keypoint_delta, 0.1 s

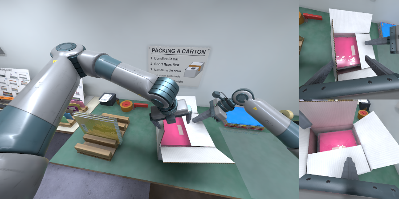R 273 477 433, -53 82 21, 36 0 93, 0. L 112 394 338, 28 90 34, 96 -29 -1, 128. Base. Camera 636, 0 59 80, 100 0 0

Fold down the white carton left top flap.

R499506500499500499499500499 L556520483476525500468489500 B500500500
